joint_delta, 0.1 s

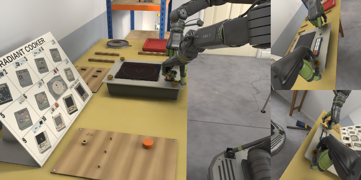R joints 85 42 -100 92 114 -50 -52, 471 -105 74, 0 0 -100, 1 100 0, 20, tips 17 23 106, 17 72 108, 6 44 74, -10 40 66, -22 39 59. L joints 97 45 -117 109 73 -33 22, 469 108 75, 0 2 -100, -63 78 1, 20, tips 16 -22 106, 17 -72 108, 7 -44 74, -10 -40 66, -21 -39 60. Torso joints 352. Base. Camera 462 985 506, 17 -87 -47, -98 -19 0

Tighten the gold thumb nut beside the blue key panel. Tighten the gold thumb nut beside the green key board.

R477452540414562372305501t500500500i500500500m500500500r500500500l500500500 L435505578548306369786501t500500500i500500500m500500500r500500499l500500499 B500500500
